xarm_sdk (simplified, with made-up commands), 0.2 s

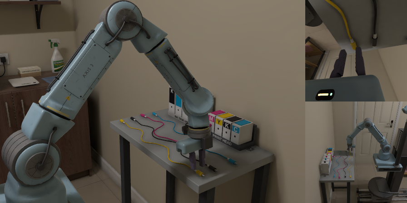R 530 -105 38, 0 -15 -99, 100 -1 1, 24. Camera -62 -721 525, 53 79 -32, 83 -55 0
arm.set_servo_cartesian([530.4, -104.5, 38.4, 179.7, 8.3, 89.4])
arm.set_gripper_position(288)

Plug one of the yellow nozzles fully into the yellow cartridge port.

arm.set_servo_cartesian([531.3, -108.0, 26.4, 179.7, 8.3, 90.4])
